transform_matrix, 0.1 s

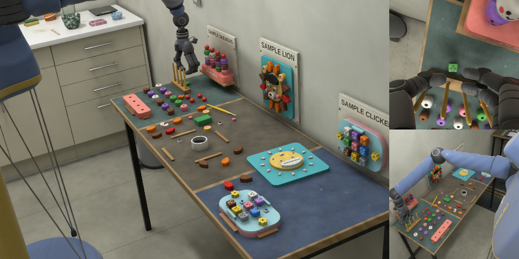R 922 -109 868, -2 1 -100, -11 -99 0, 27, tips 0 -25 158, 15 24 160, -15 24 160. Base. Camera -620 -1880 1735, 59 67 -45, 71 -70 -11
matrix: 0.994 -0.105 -0.022 0.922 -0.105 -0.994 0.005 -0.109 -0.023 -0.003 -1.000 0.868; gripper: 0.027; thumb: 0.000 -0.025 0.158; index: 0.015 0.024 0.160; middle: -0.015 0.024 0.160
base: 0.000 0.000 0.000

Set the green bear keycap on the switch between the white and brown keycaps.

matrix: 0.995 -0.097 -0.023 0.921 -0.097 -0.995 0.006 -0.109 -0.024 -0.004 -1.000 0.858; thumb: 0.000 -0.026 0.159
